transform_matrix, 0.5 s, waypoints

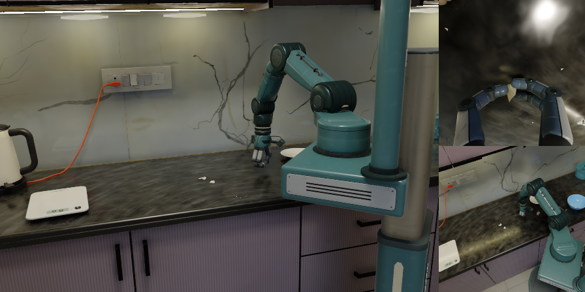R 423 -325 878, 0 3 -100, 11 99 3, 4, tips 0 -12 108, 10 6 109, -10 7 109. Camera -176 1020 1349, 48 -84 -25, -87 -49 -3
matrix: -0.993 0.114 0.003 0.423 0.114 0.993 0.026 -0.325 0.000 0.026 -1.000 0.878; gripper: 0.004; thumb: 0.000 -0.012 0.108; index: 0.010 0.006 0.109; middle: -0.010 0.007 0.109

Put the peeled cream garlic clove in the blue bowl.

matrix: -0.991 0.132 0.002 0.417 0.132 0.991 0.027 -0.329 0.001 0.027 -1.000 0.927; gripper: 0.000; thumb: 0.000 -0.009 0.107; index: 0.010 0.005 0.108; middle: -0.010 0.004 0.108
